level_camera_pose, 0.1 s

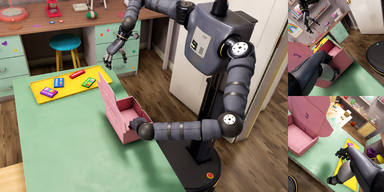R -87 812 1217, 14 99 -4, -83 10 -55, 80, tips 15 -1 124, 21 94 125, 4 94 125, -13 95 122, -28 94 107. L 51 953 851, -5 98 20, 23 20 -95, 3, tips 16 -38 123, 22 -58 125, 4 -54 125, -12 -51 121, -27 -53 110. Base. Camera 1853, 5 64 76, 100 -7 0
R478703554514599496417510445080t500500500i500500500m500500500r500500500l500500500 L513738463495598520523520405003t500500500i500500500m500500500r500500500l500500500 B500500500

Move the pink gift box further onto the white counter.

R478703554515599497417510445080l500501500 L512738463495598520523521405000t501464480i498523488m501512493r501506497 B550500500
